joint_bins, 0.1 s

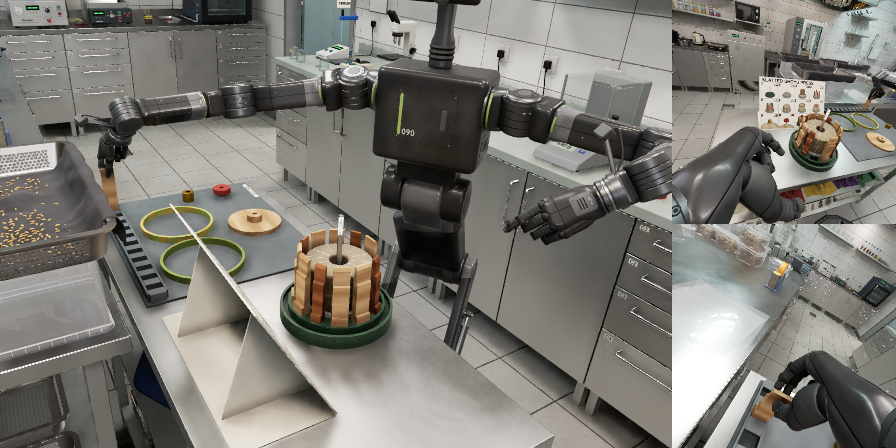R joints 67 65 -57 39 34 -85 101, 395 -793 148, 12 -13 -98, -55 -83 5, 12, tips 15 34 124, 24 61 125, 6 61 125, -10 40 66, -22 39 59. L joints 82 75 -74 86 137 -72 -8, 431 316 293, -35 -62 -71, -87 49 0, 43, tips 15 -7 124, 15 -86 125, 6 -44 74, -10 -40 66, -22 -39 59. Torso joints 370. Base. Camera 1432 389 741, -81 -37 -45, -44 90 5

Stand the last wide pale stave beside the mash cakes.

128 128 128 128 128 128 128 13 128 129 128 127 127 128 128 127 128 128 128 128 128 128 128 128 128 128 128 128 128 128 113 128 128 128 128 128 128 128 128 128 128 128 128 128 128 128 128 128 128 128
